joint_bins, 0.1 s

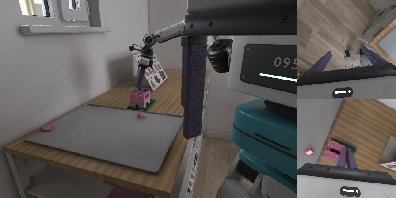R joints 52 136 -78 97 -63 56 -7, 153 -713 103, 22 -16 -96, -57 -82 1, 8. L joints 114 26 -81 90 -68 108 -111, 428 105 264, 0 0 -100, 0 -100 0, 128. Torso joints 278. Base. Camera 582 201 386, -44 -83 -34, -88 48 -3

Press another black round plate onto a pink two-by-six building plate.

128 127 126 128 127 126 128 0 128 128 128 128 128 128 128 255 128 128 128 128
